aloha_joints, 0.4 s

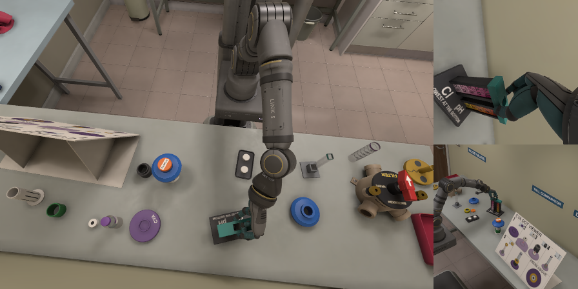R joints -7 26 2 91 -52 27 18, 623 4 126, 18 -55 -81, 95 31 0, 14, tips 13 20 104, 13 56 105, 5 38 54. Torso joints 500. Base. Camera 645 -67 680, -42 -2 -91, -10 99 3
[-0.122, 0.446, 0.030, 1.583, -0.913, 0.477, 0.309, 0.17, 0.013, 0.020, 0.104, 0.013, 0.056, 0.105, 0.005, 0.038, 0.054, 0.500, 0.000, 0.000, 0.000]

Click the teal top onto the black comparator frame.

[-0.142, 0.470, 0.003, 1.597, -0.950, 0.451, 0.358, 0.00, 0.017, 0.059, 0.084, 0.020, 0.018, 0.083, 0.005, 0.038, 0.052, 0.500, 0.000, 0.000, 0.000]
